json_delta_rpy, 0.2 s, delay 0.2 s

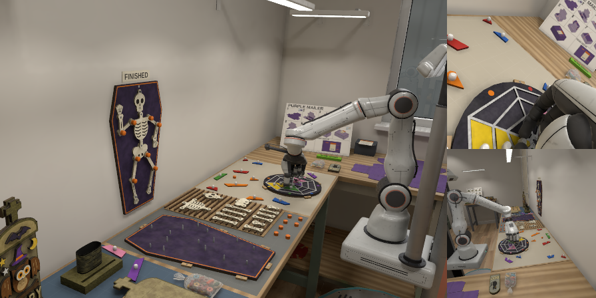R 510 5 10, 1 0 -100, 33 -94 0, 0, tips 24 52 153, 26 82 155, 9 64 89, -14 61 79, -31 60 72. Base. Camera -127 1537 641, 52 -81 -28, -83 -56 5

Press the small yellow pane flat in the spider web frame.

{"arm": {"grip": 0.04, "thumb": {"thumb_x": 0.0, "thumb_y": -2.0, "thumb_z": 0.0}, "index": {"index_x": 0.0, "index_y": 2.2, "index_z": -0.1}}}
